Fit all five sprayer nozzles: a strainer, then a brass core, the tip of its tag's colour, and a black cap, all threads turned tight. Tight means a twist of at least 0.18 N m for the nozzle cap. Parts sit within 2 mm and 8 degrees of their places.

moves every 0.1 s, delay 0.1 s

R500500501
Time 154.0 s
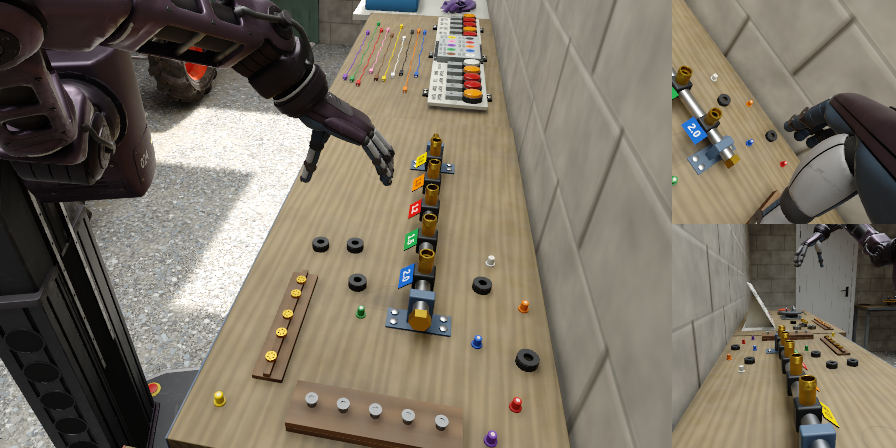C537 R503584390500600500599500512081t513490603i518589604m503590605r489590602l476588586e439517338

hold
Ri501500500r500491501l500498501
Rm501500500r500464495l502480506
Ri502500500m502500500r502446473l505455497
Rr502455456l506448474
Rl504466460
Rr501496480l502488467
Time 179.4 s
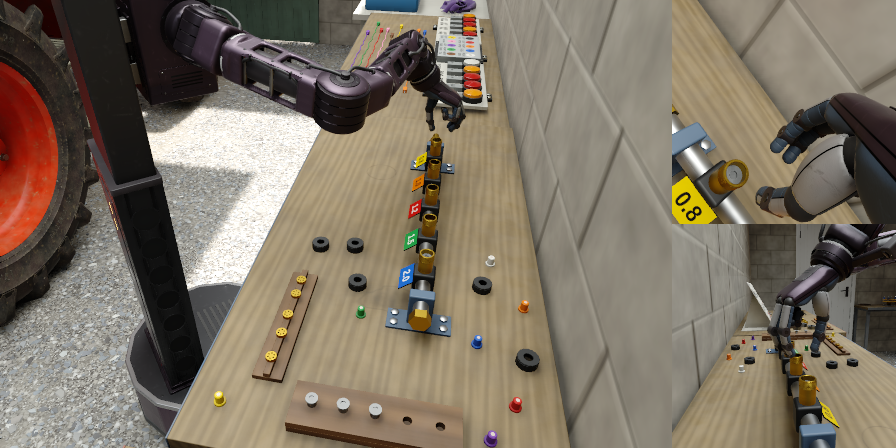C537 R561625510500600499600500508029t512519604i520560605m505560605r491534555l482533550e502585450

B506497450
B507497442
B507497436
B507496429
B508496425
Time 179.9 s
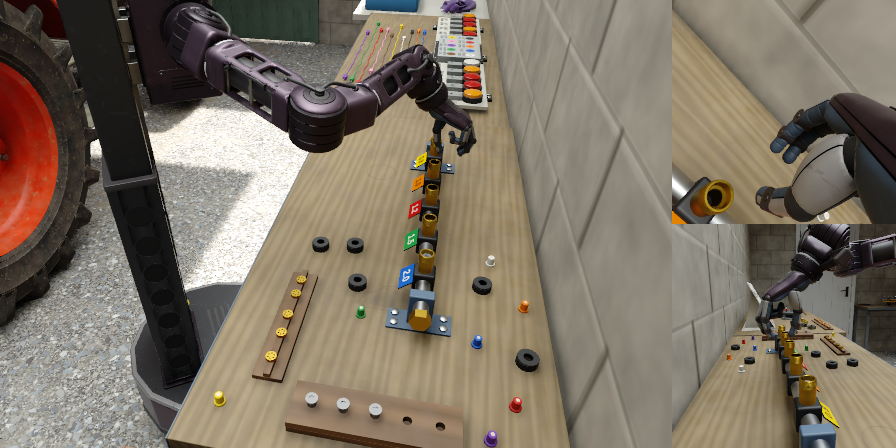C537 R561626481499600499599500489029t512519604i520560605m505560605r491534555l482533550e491585433

B509495420
B510495417
B510495414
B509496413
B509495413
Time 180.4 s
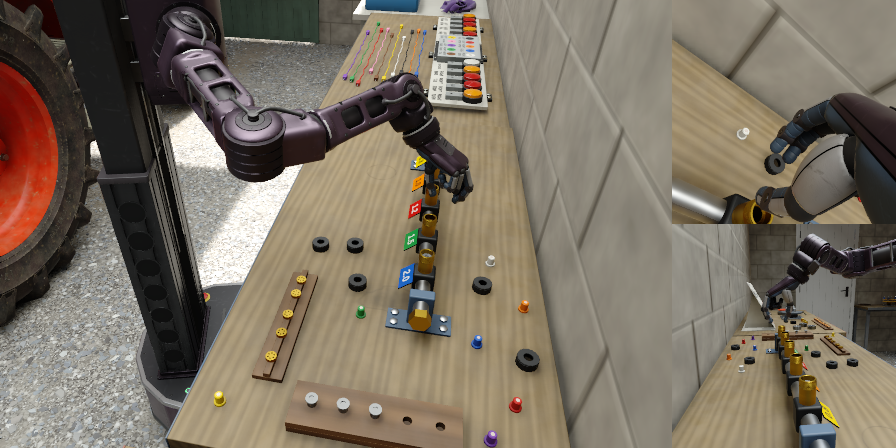C537 R549626438499600500592500462029t512519604i520560605m505560605r491534555l482533550e469585412

B509495415
B509495418
B509496422
B508496427
B507497433
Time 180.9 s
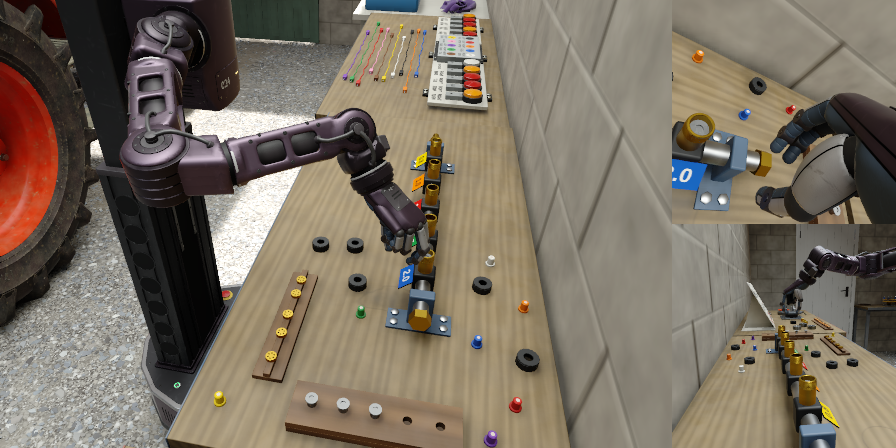C537 R523626399499600500577500436029t512519604i520560605m505560605r491534555l482533550e439585397

B507497440
B506497447
B505497455
B504498464
B503499474
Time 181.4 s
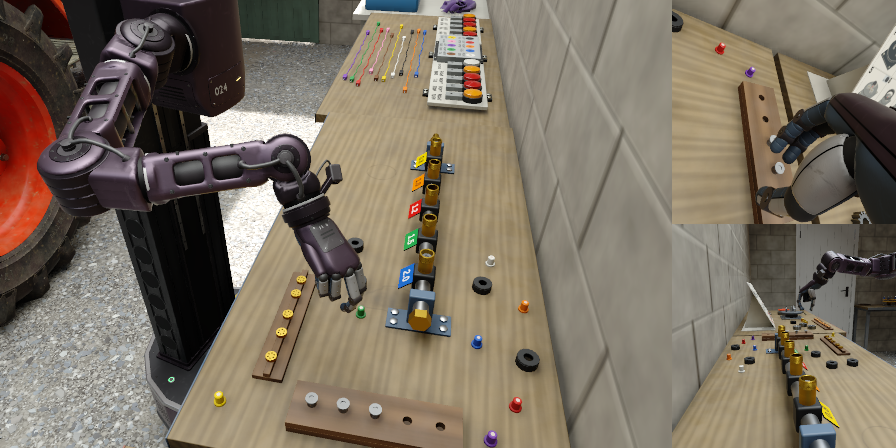C537 R500626377499600500562500422029t512519604i520560605m505560605r491534555l482533550e417585393

B502499484
B501500493
hold
hold
hold
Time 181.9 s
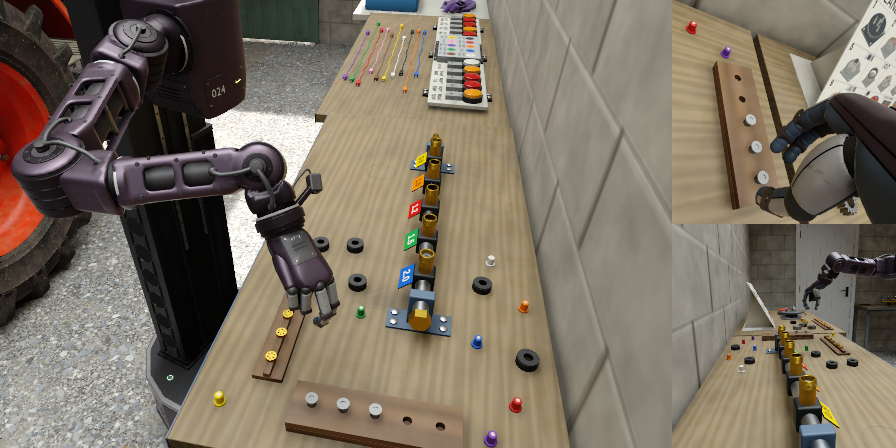C537 R493626372499600500558500418029t512519604i520560605m505560605r491534555l482533550e411585392

hold
hold
R508505494
R517512486
R527520476500499500500
R533525470
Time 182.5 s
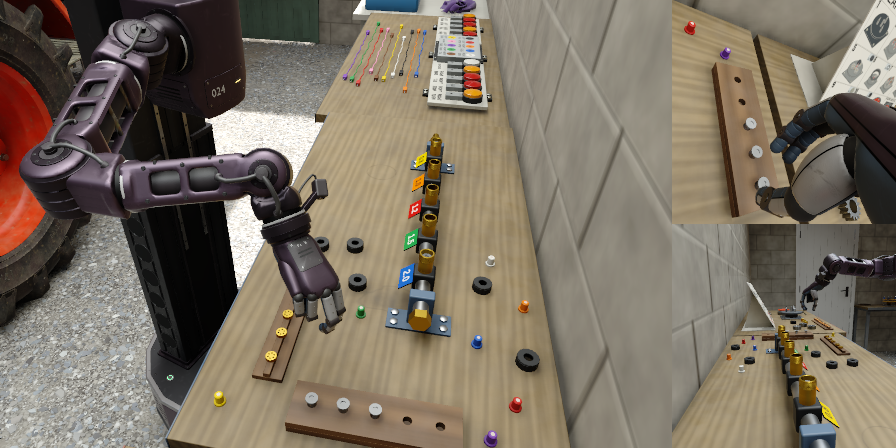C537 R496628369499600500558501418029t512519604i520560605m505560605r491534555l482533550e414587392

R536527467499499499500
R534527469499499499500
R527523475499499499500
R519517483
R510508492
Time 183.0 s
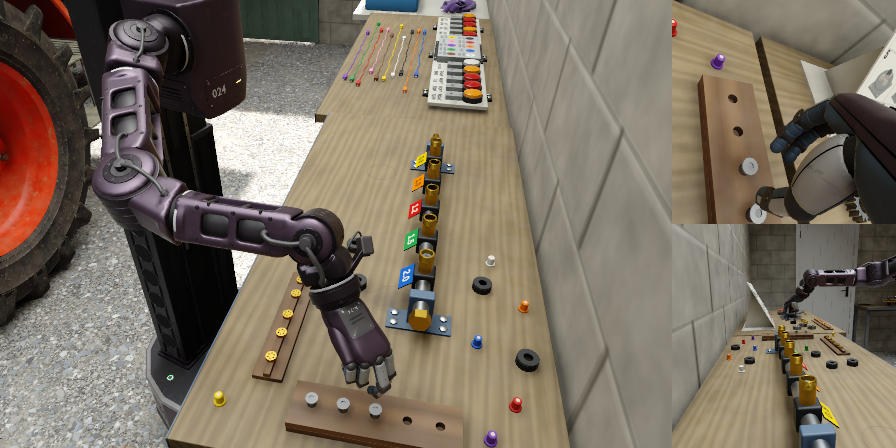C537 R511641354499600501559501419029t512519604i520560605m505560605r491534555l482533550e434593396

R503502498
hold
hold
R500499501
R500500501500499500500t500501500i499499500m500499500
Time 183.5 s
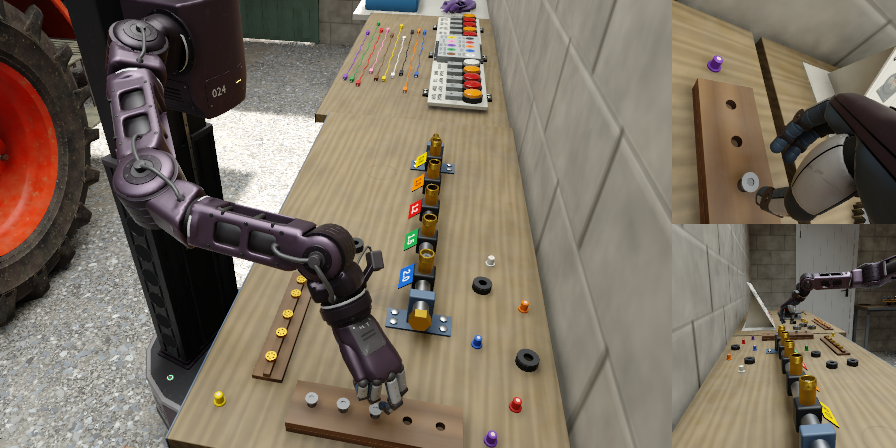C537 R514643351500600500559500419029t512519604i520560605m505560605r491534555l482533550e438594398

R499507501t501505499i499498500m500497499
R498515500t500502500i500497500m500497500
R498521500t500504499m500498499
R499521501t500498500i501500500m500501500
R500516502t500499500i500499500m500500501
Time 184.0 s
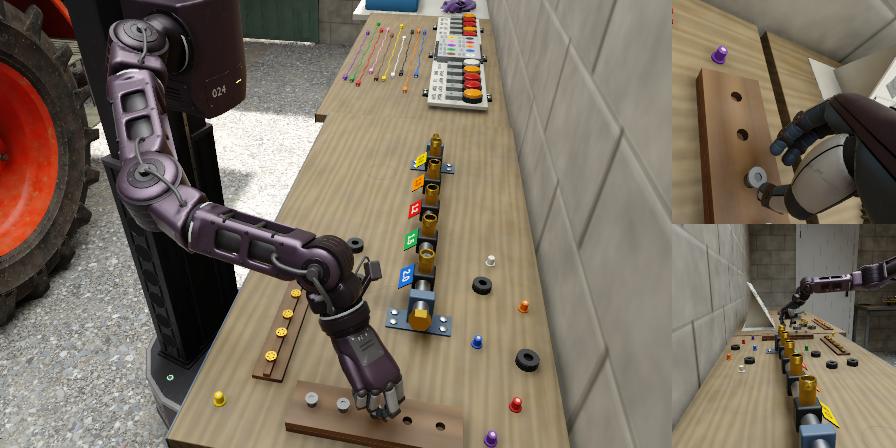C537 R513648351500600500560500420023t513522604i520558605m505558605r491534555l482533550e439596399

R500510502m500500501
R500505501m500499500
R500503501
hold
Ri500501500
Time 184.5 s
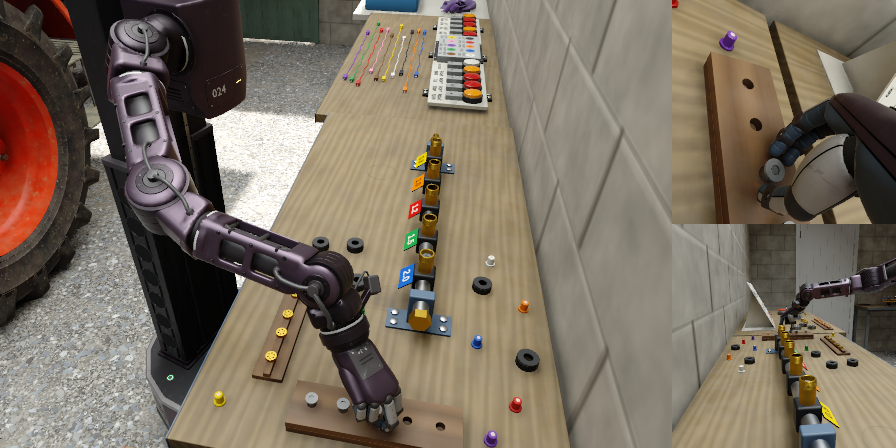C537 R514654351500600500560500420024t512521604i520557605m505557605r491534555l482533550e440599400

hold
Rt500504500i500495500m500495500
Ri500495500
Ri500495500m500495500
Rt500503500i500495500m500495500
Rt500503500i500495500m500495500
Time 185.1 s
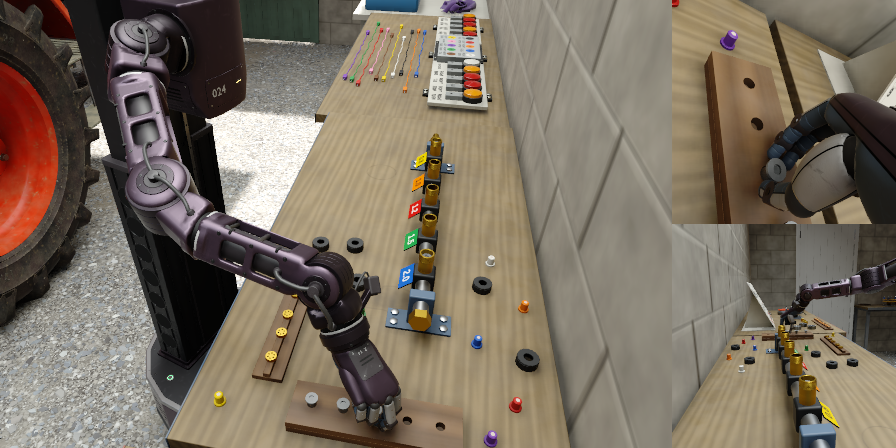C537 R514654351500600500560500420016t513524604i520553605m505553605r491534555l482533550e440599400

Ri500495500m500495500
Rt500499500i500499500m500495500
Rm500495500
Rm500495500
Rt500505499i499496499m500499499
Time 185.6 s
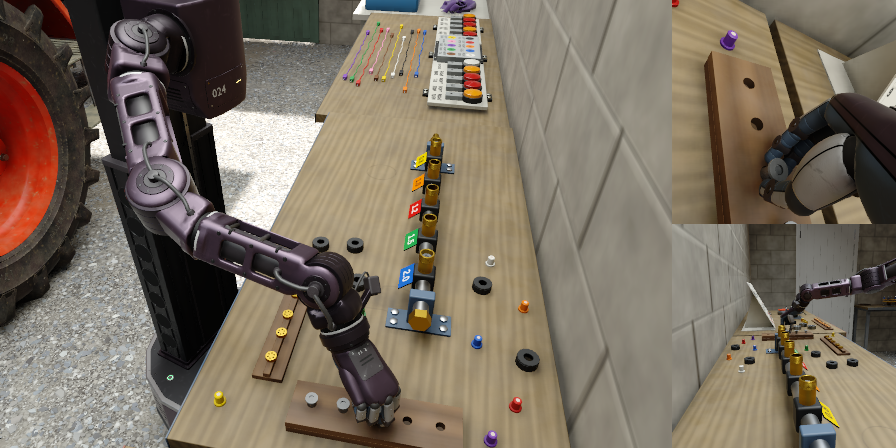C537 R514654351500600500560500420010t513525604i520549606m505546606r491534555l482533550e440599400

Rr500500498l501500498
Rm500500498
Rm500498498r500500498
Rm500498499r500500498l500500498
hold
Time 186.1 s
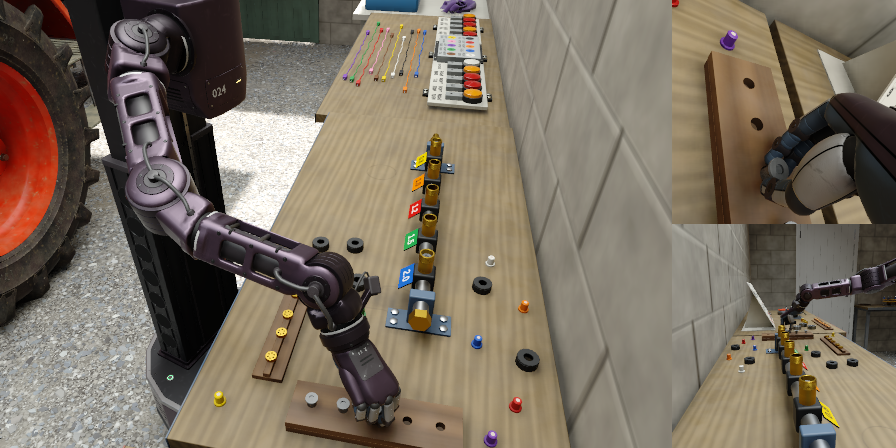C537 R514654351500600500560500420007t512526604i520547605m505545604r491534553l482533548e440599400

Rr500501498l500501499
hold
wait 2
R499499502
hold
Rt501504499i500497499r500500499l500500499
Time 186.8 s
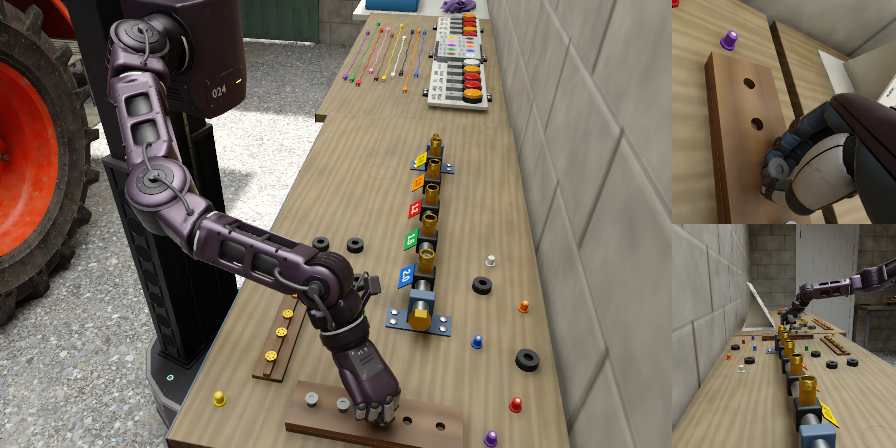C537 R514654351500600500560500420007t512526604i520547605m506545605r492535551l482534546e440599400

R499499501
hold
Rt501504499i499496499
R499497502
R499487502500499500500t501505499
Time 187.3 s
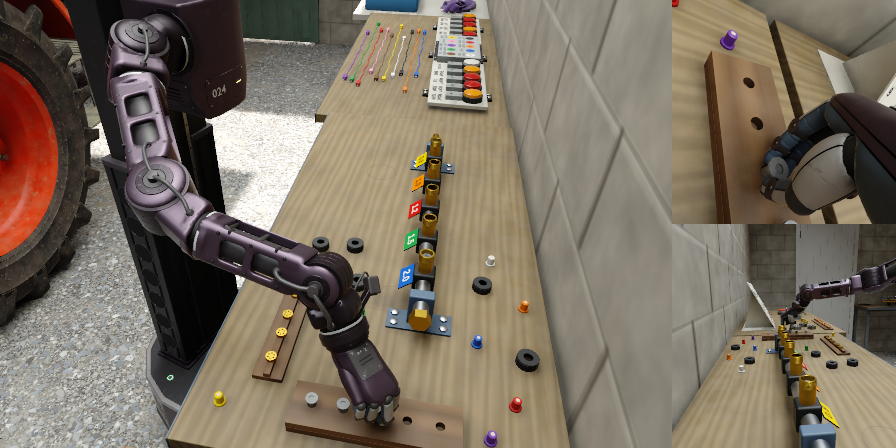C537 R514654351500600500560500420007t513527604i520547605m506545605r492535550l482534546e440599400

R500477504500497500500
R503468515500496500500e491487492
R507466528500495500500e490486492
R511468540500495500500e492489494
R513472548500495500500e497493497
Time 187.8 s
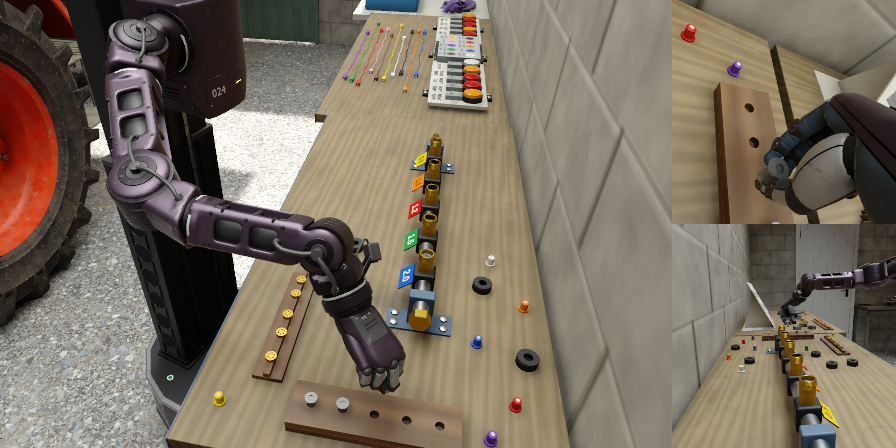C537 R515642358500600500565500424006t513527604i520547605m506545604r492535550l482534546e436594397

R514476552500495500500e501495499
R515478554500494500500
R515481555501494500500e510494501
R515482555501494500500e514484500
R515483556501495500500e518479501
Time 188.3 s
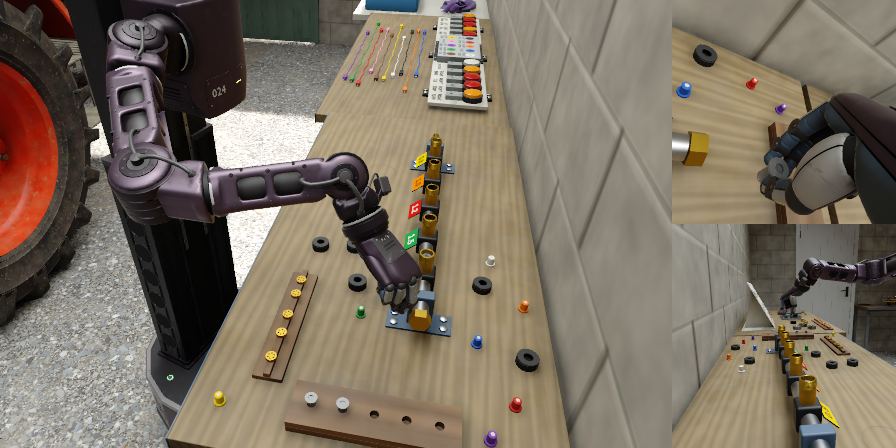C537 R523631383500600500571500430006t513527604i520547605m506545604r492535550l482534546e437592397

R515484556500495500500e521475503
R515486557500494500500t501505499i499496498m500499500r500501499e523474505
R515487556500494501500e527471508
R515488555501495501500e528471511
R515488555501495500500e531469514
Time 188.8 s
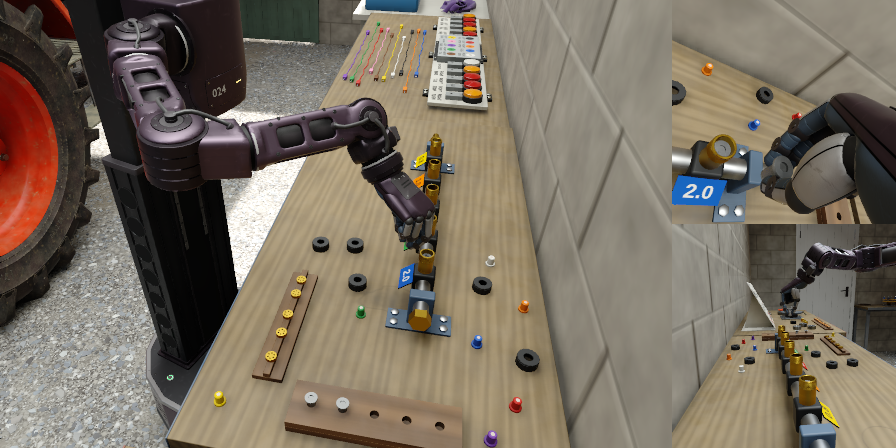C537 R531624410500600499577500437005t513528604i520546605m506545605r492535550l482534545e448579398

R515489556501495500500
R515490557500494500500
R515491557500494500500
R515492557500494500500
R515493558500495500500
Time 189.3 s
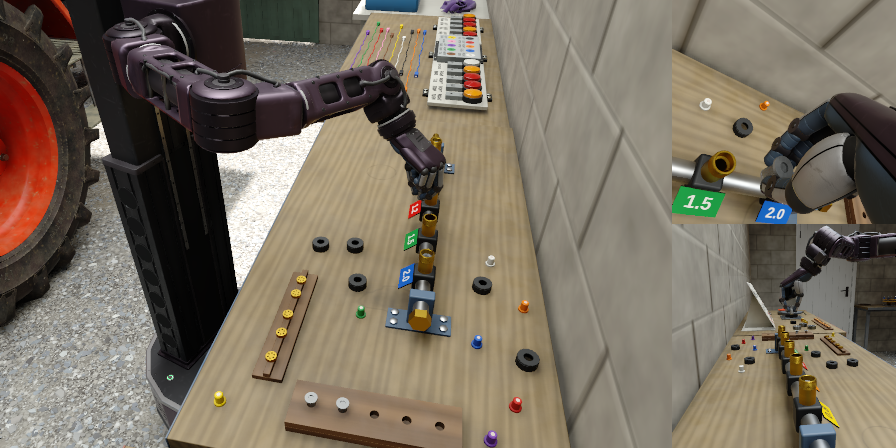C537 R539619437500600500583500444005t513528604i520546605m506545605r492536550l482534545e464571408

R515495557500495500500e532436546
R515496556500495500500e529428551
R515495553500496499500e525456549
R515499558501495500500e524495543
R515502555500494500500e523509540
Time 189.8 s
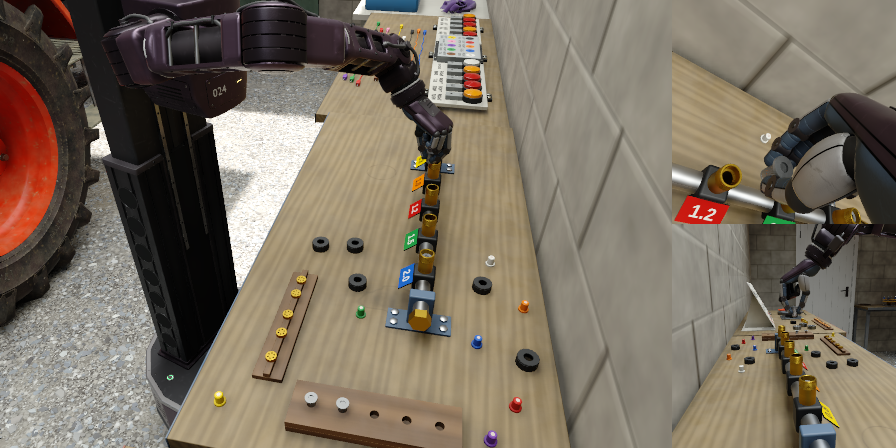C537 R547617466500600500588500452005t513528604i520546605m506545605r492536550l482534545e479553428

R514506553500494500500e521521536
R513510549500495499500e518532531
R510512538500496499500e512534522
R506512526500496500500e508529516
R502508513
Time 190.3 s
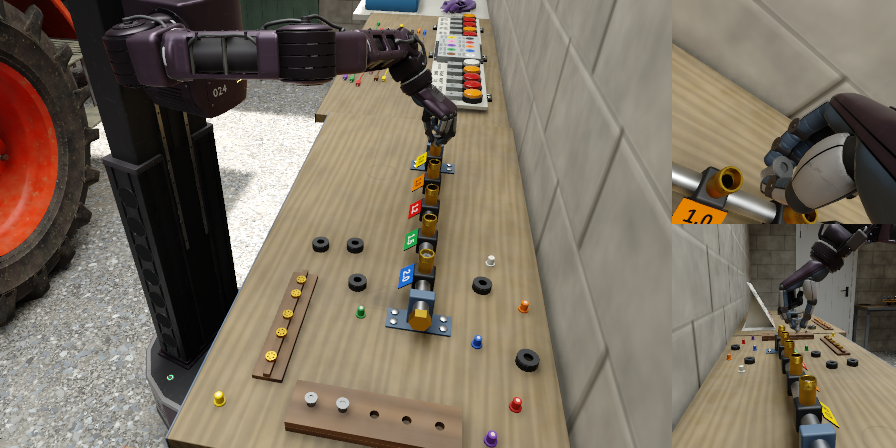C537 R554622488500600500591500460005t513528604i520546605m506545605r492536550l482534545e489564445

hold
hold
hold
R500499501500500499500
R500505501
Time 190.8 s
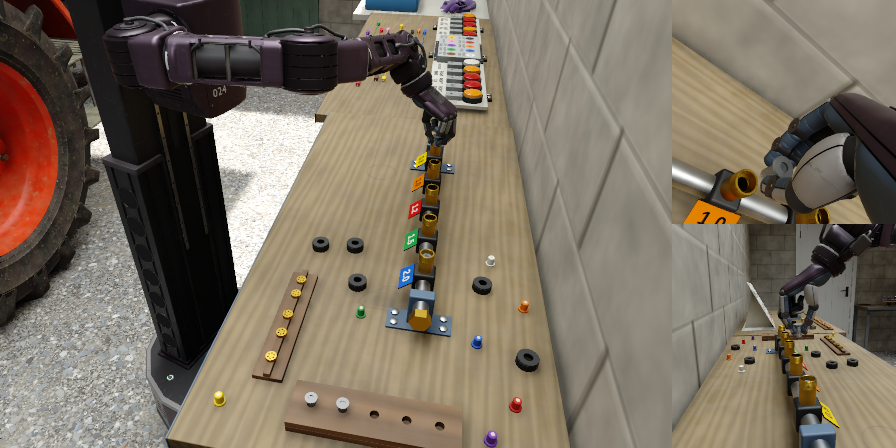C537 R555623490499600500592501461005t513528604i520546605m506545605r492536550l482534545e490568447

R499515501
R498521501
R499517501
R499512501e500518500
R499509501
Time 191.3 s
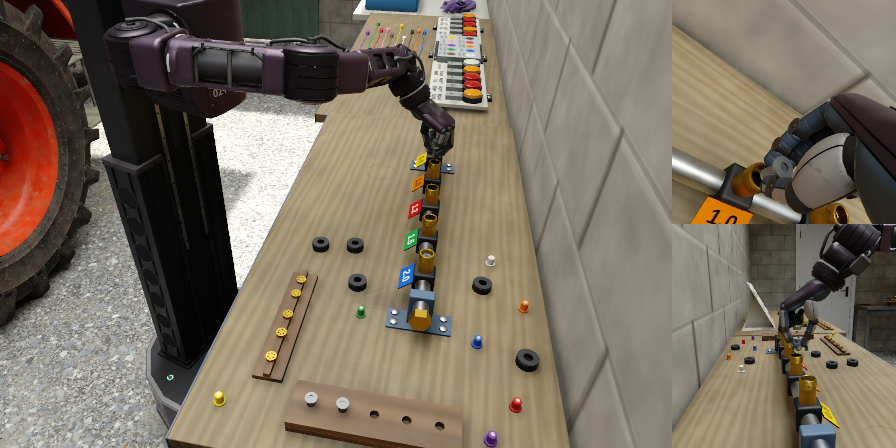C537 R555630490500600500592500461005t513528604i520546605m506545605r492536550l482534545e490572447

R499508500
R500505500
R499503501t500503500i500499500m500499500
Rt500499500i500499500m500499500
Rt500498500i500502500m500502500
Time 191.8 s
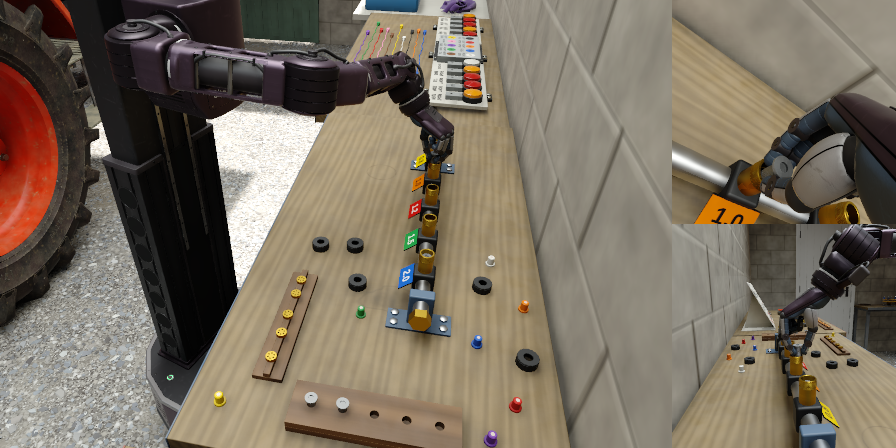C537 R555633490500600500592500461006t513528604i520546605m506545605r492536550l482534545e490577447

Rt500497500i500503500m500503500
hold
Rt500499500i500502500m500502500
Rt500501500i500503500m500505500r500500502l500500501
hold
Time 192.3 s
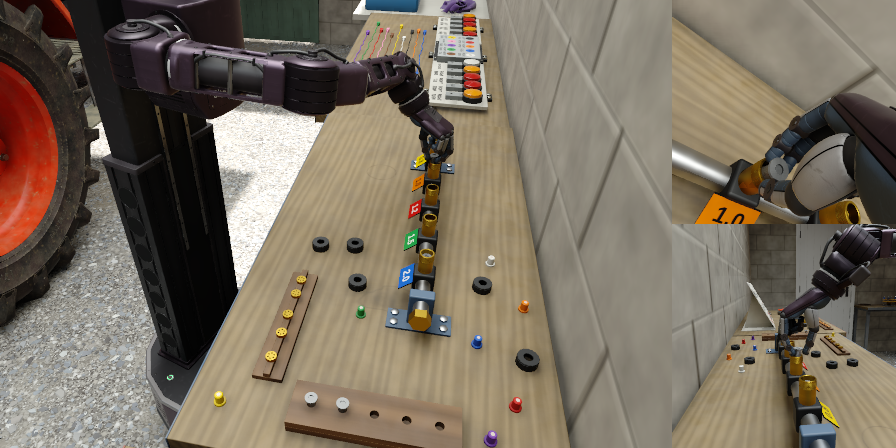C537 R555633490500600500592500461012t513525604i520549605m506548605r492536550l482534545e490577447

R500500500i500503500m500504500
R502499499r500500502l500500501
R503499499t500496500i500505500m500505500l500500501
Rl500500501
Rt500496500r500500502l500500501
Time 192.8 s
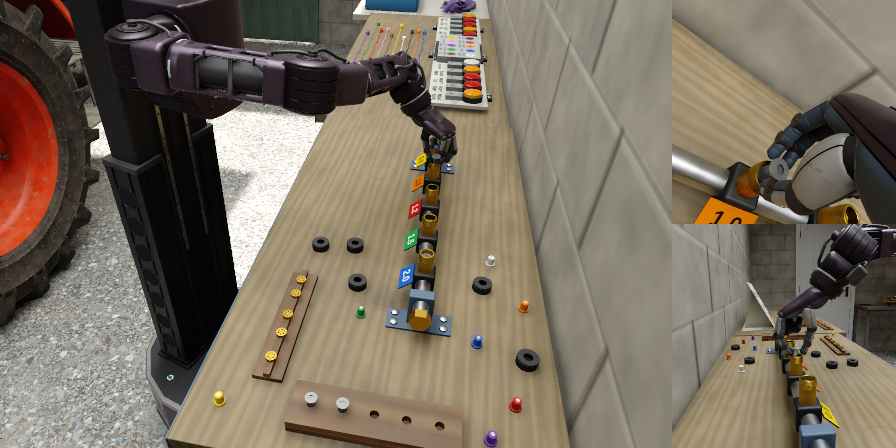C537 R556633490500600500592500461018t513524604i520554605m506555605r492535553l481534547e490577447

Rl500500501
Rl500500501
Rr500498502l501499502
hold
Rr500499501
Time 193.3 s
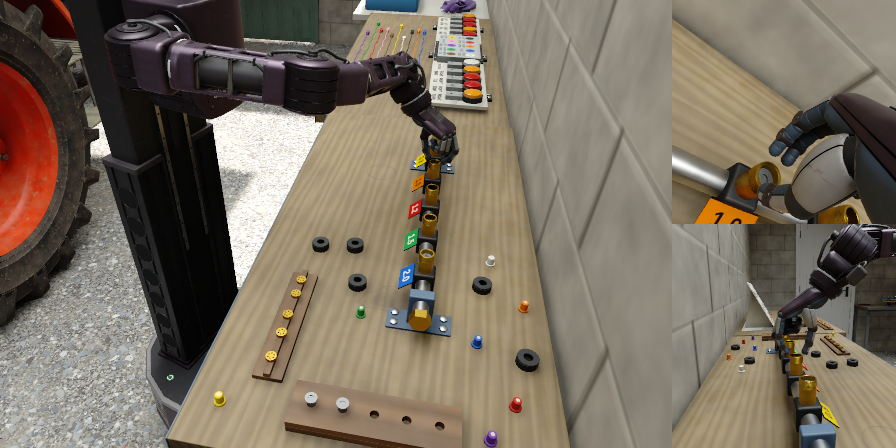C537 R556633490500600500592500461023t513522604i520557605m506557605r492534556l482533549e490577447

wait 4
R499500500
hold
hold
hold
R497492495500502500500t500497500i500503500m500503500
R494485487500503500500
R489483472500504500500
R484488459500505500500
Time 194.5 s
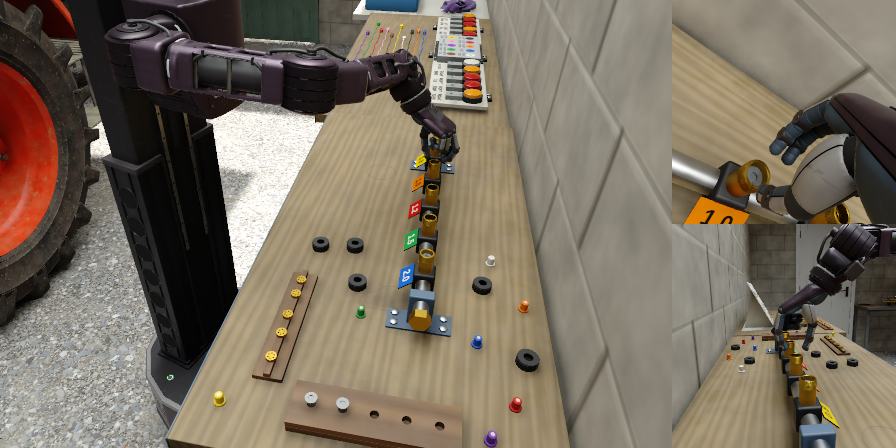C537 R555630487500600500591500459027t512520604i520559605m506559605r492534556l482533550e489575445

R481492449500506500500
R479495446500506500500
R479496445500506500500
R479498446500506501500
R479499446500506501500
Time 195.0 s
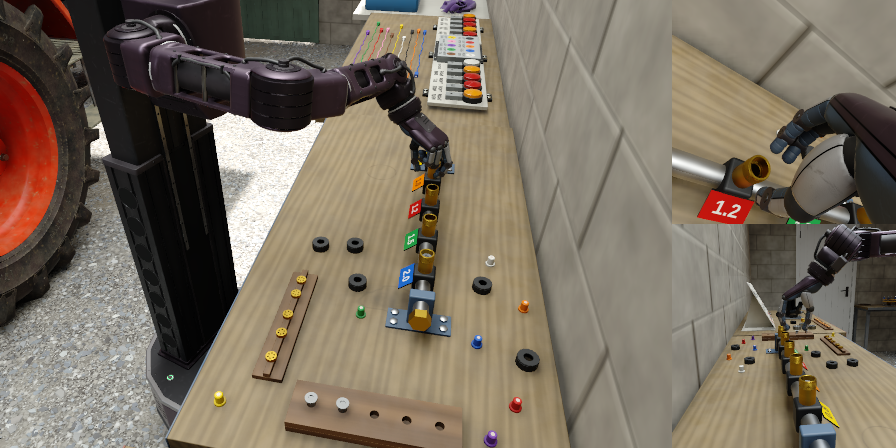C537 R545626463501600500587500450029t512519604i520560605m506560605r492534556l482533550e479573424

R479500446500505500500
R479500445500505500500
R479501444499506500500
R479502446499506501500
R479503446500506501500
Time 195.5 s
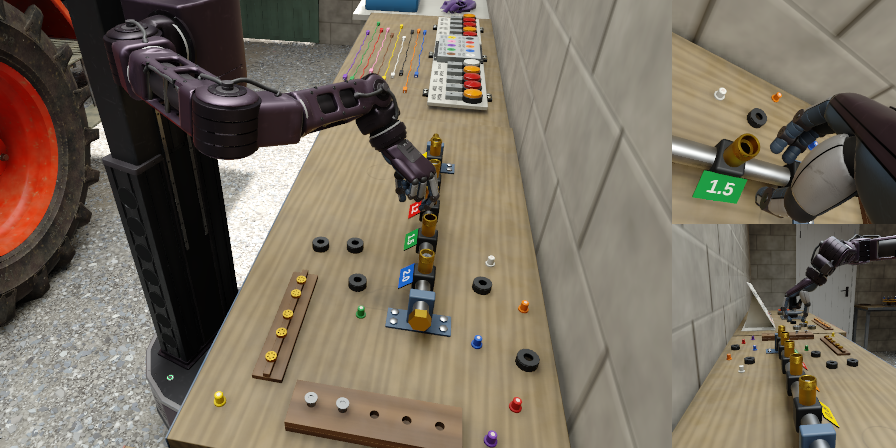C537 R535627435500600500582500442029t512519604i520560605m506560605r492534556l482533550e462574406

R479503445500506500500
R479504446500506500500
R479505446499506500500
R479506446499506500500
R479506446499506500500
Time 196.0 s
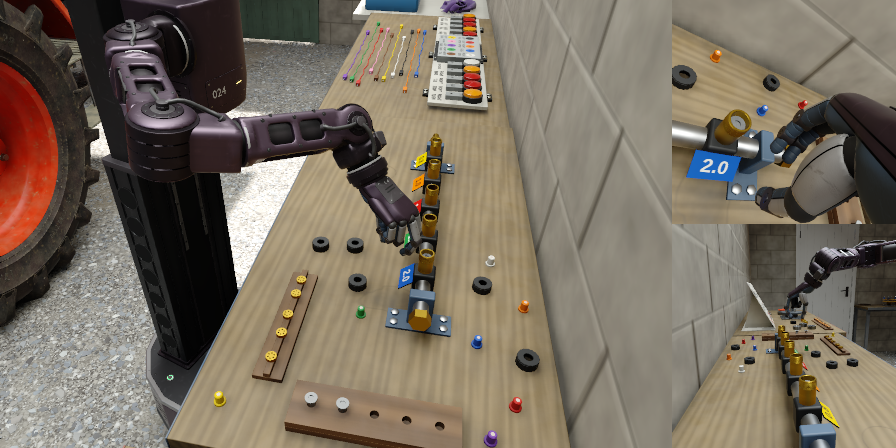C537 R524629408500600501575500434029t512519604i520560605m506560605r492534556l482533550e444575396

R480507446500506500500
R480508446500505500500
R479509446500505500500
R479511446499506500500e486479496
R480513447499506500500
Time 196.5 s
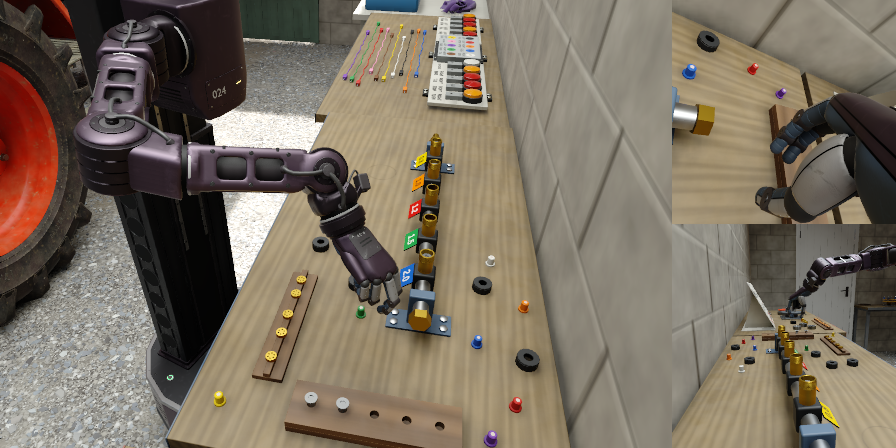C537 R513633380500600501569501428029t512519604i520560605m506560605r492534556l482533550e430578392

R481514449499506500500
R482519455500506500500
R486517465500505500500e505494500
R491513476499504500500e509489501
R496505488
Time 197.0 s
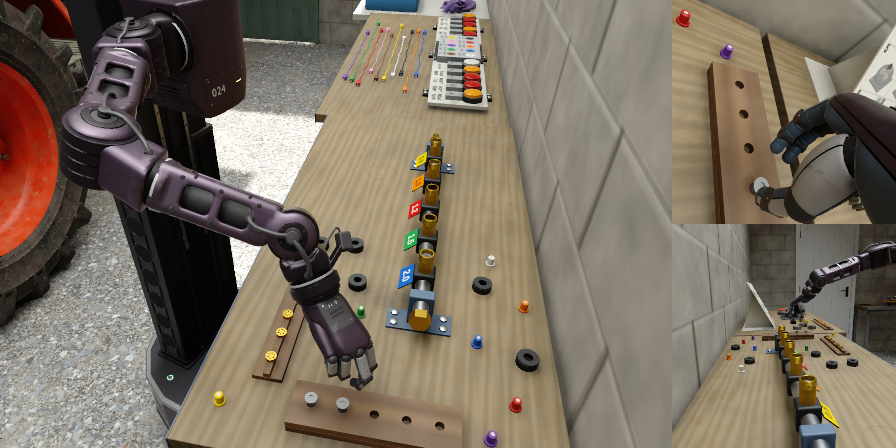C537 R504641356500600501562501421029t512519604i520560605m506560605r492534556l482533550e428574392

R498502498
hold
hold
hold
hold
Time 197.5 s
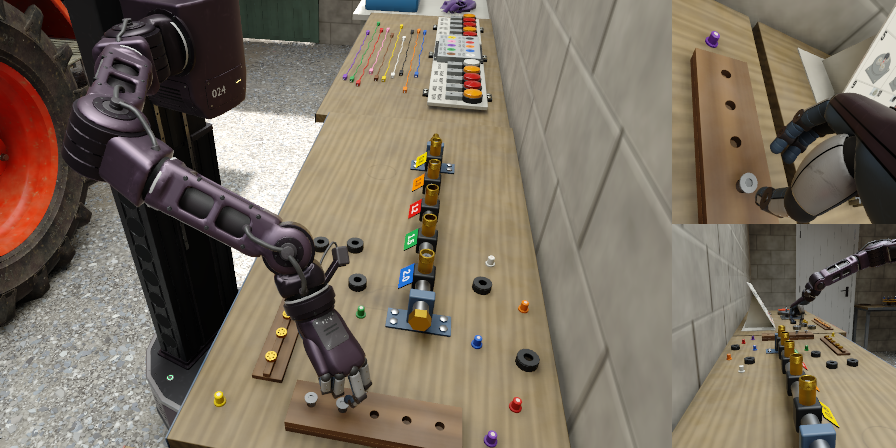C537 R503643353500600500560500420029t512519604i520560605m506560605r492534556l482533550e430572392

hold
R501499502
hold
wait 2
R498508501t500501500
R497517501t501506499i499498500m500498499r500500499
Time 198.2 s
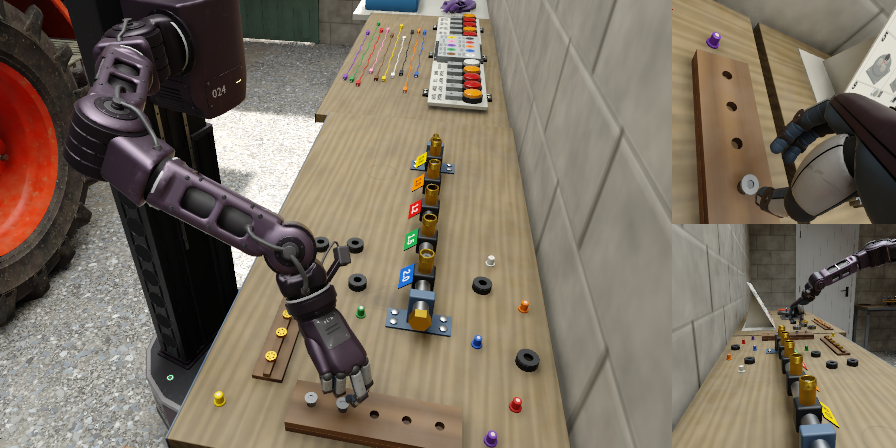C537 R503643353500600500560500420029t512519604i520560605m506560605r492534556l482533550e430572392

R497522501t500502500i500498500m500497500r500500499
R499520501t500504500i500499500m500498500
R500516502t500504500i500498500m500498500r500500498l500500498
R500511502t500501500i500499500r500500501l500500501
R500506502t500498500m499500500r500500501l500500501
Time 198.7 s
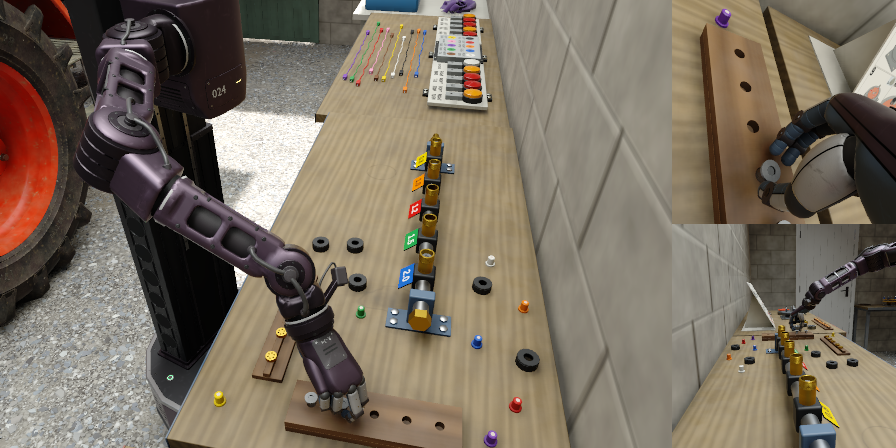C537 R502653353500600500560500420021t513524604i520557605m506557605r492534554l482533549e432577393

R500503501
Rm500501500
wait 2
Rt500504500i500496500m500496500
hold
Rt500504500i500496500m500496500
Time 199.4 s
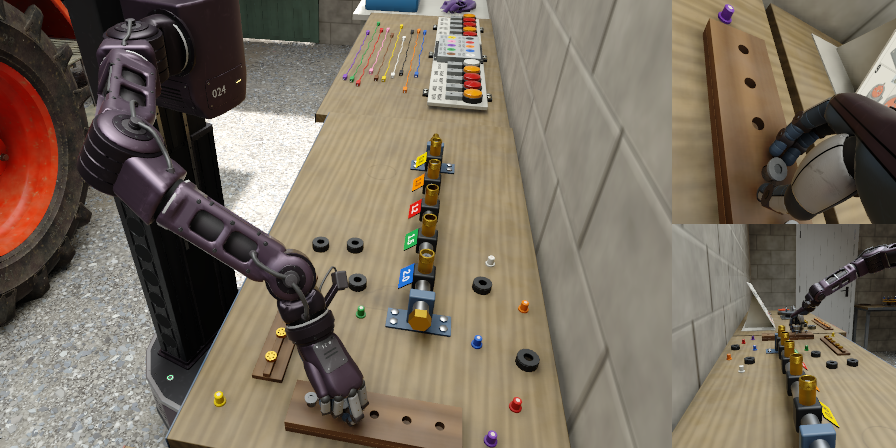C537 R502654353500600500560500420022t513522604i520556605m505557605r492534556l482533550e432578393

Rt500504500i500496500m500496500
Ri500496500m500496500
Rt500503500i500496500m500496500
Rt500499500i500495500m500495500
Ri500501500m500495500
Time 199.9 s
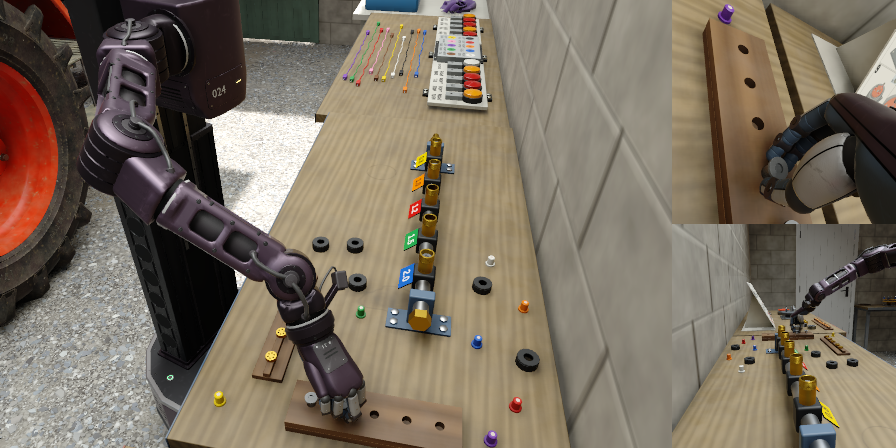C537 R502654353500600500560500420012t513527604i520551605m505551605r492534556l482533550e432578393

Rm500495500
Rm500495500
Rt500504499i499496499m500499499l500500499
Rt500506499r500500498l500500498
hold
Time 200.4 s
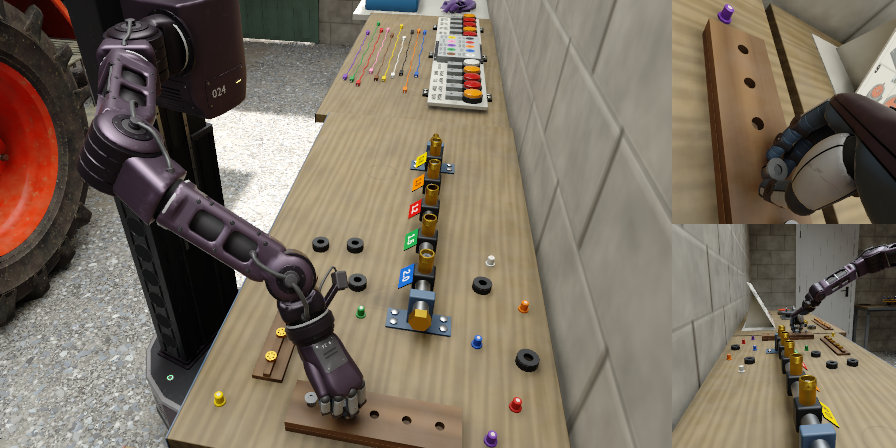C537 R502654353500600500560500420010t513525604i520551605m505545606r492534556l482533550e432578393

Rt500504499m500499499r500500497l500500498
Rm500498499l500500498
Rr500500498
Rr500501498
R499497502
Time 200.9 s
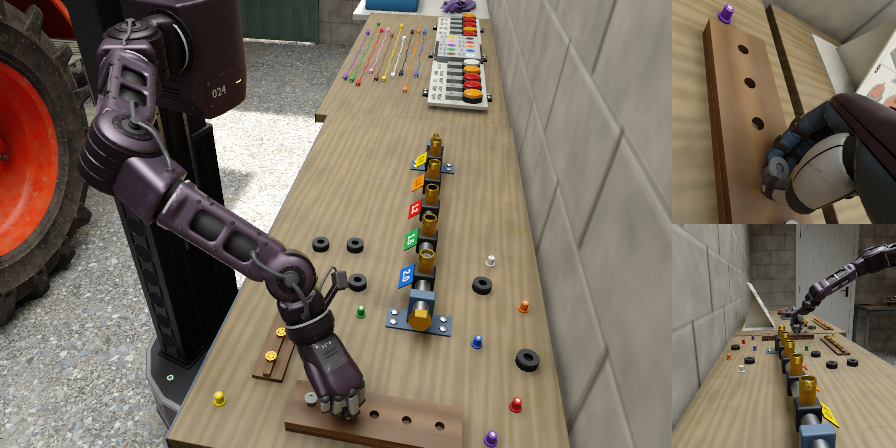C537 R502654353500600500560500420008t512527604i520549605m506546605r492534552l482533547e432578393

R499489502
R501480505
R506476516e497487498
R511478530e501486499
R516481541500500500500e504487501
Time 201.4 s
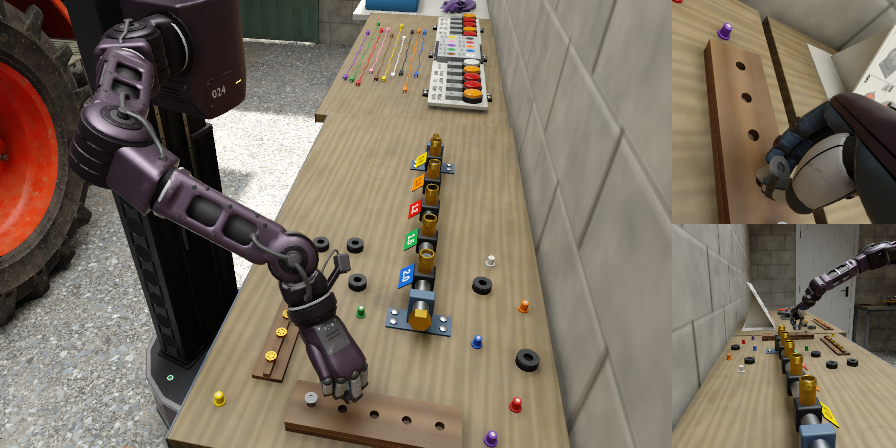C537 R504647357500600500560500420007t512528604i520548605m505545604r492535551l482533547e431575392

R519481547e508489502
R520482550t501503499i500497499l501501499e511491503
R520482551t501504499r500500499e515492504
R520483552i499496499e519491506
R520483552l500500499e523490508
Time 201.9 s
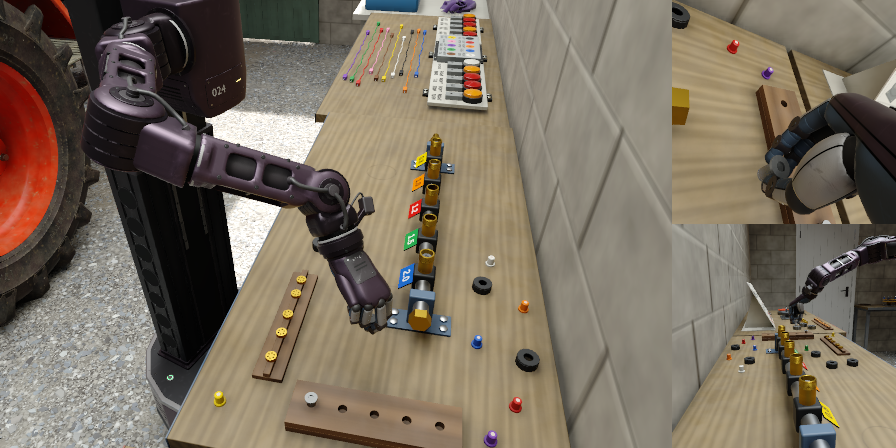C537 R514638380500600500560500420006t512528604i520548605m505545604r492535551l482534546e435569393

R520484551e526492510
R521483551e528491512
R521485552e531491515
R521485553e533490518
R520486552e534484522
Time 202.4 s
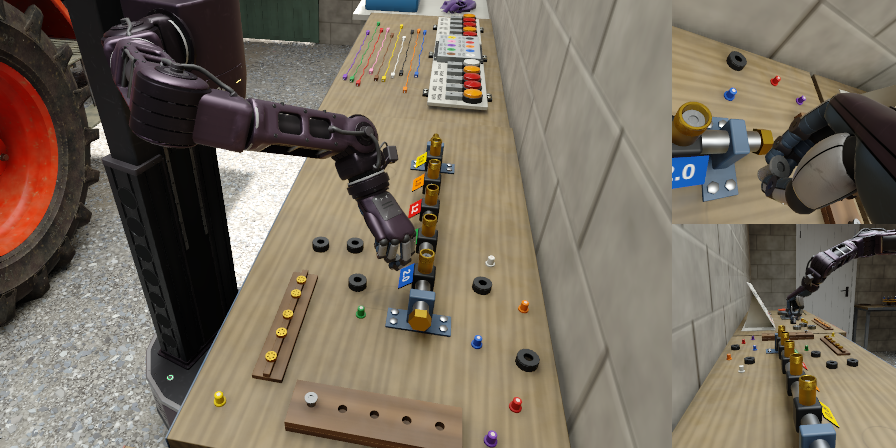C537 R525631405500600500560500420006t512528604i520548605m505545604r492535550l482534545e449565399

R520486552e536477528
R520487552e537476533
R521487552e535475537
R521489552e533476541
R521489552e531480543
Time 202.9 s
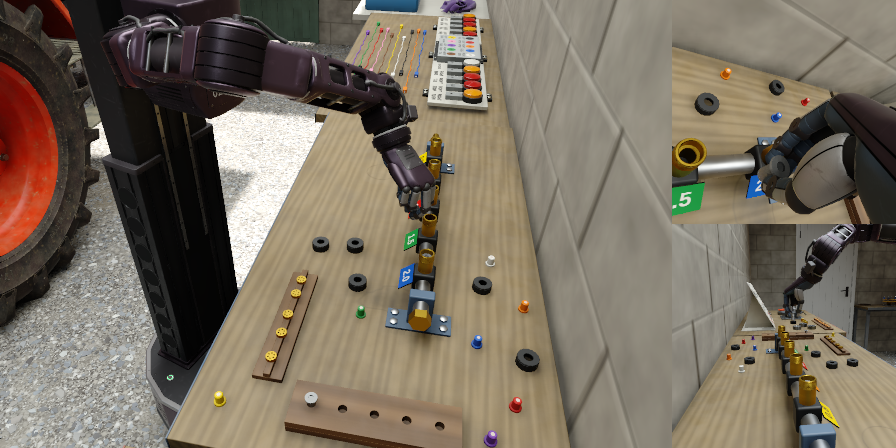C537 R535624430500600500560500420006t512528604i520548605m505545604r492535550l482534545e467555413

R521491553e528490542
R520493552e526499540
R519497551e523505538
R518499547e521512534
R514503537e516520523
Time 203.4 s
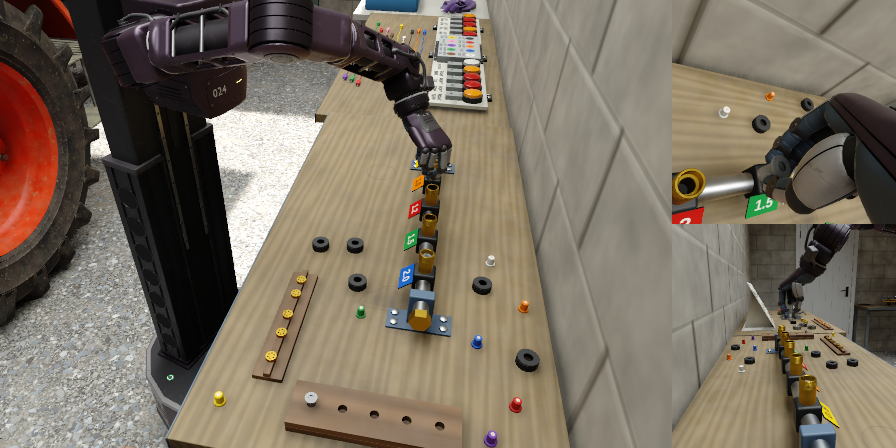C537 R546621455500600500560500420006t512528604i520548605m505545604r492535550l482534545e481550434

R509505525e511520514
R504504513e506513507
hold
hold
hold
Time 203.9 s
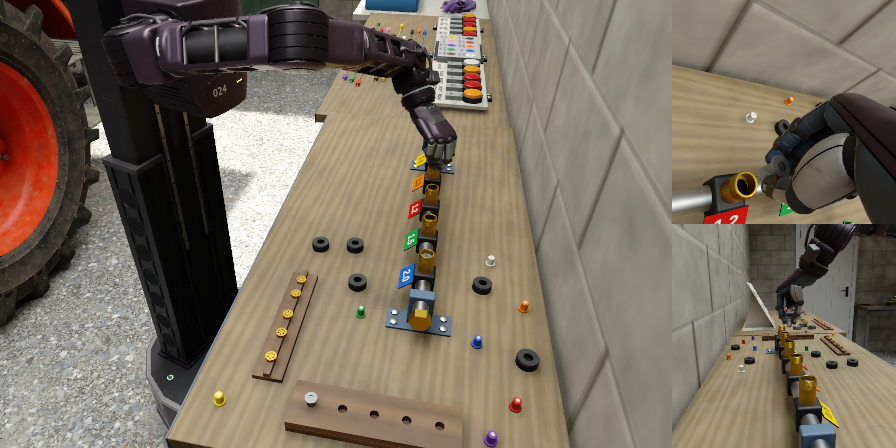C537 R550623464500600500560500420006t512528604i520548605m505545604r492535550l482534545e487557441

hold
hold
R499500500
hold
R499500500
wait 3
R498510501e501510498
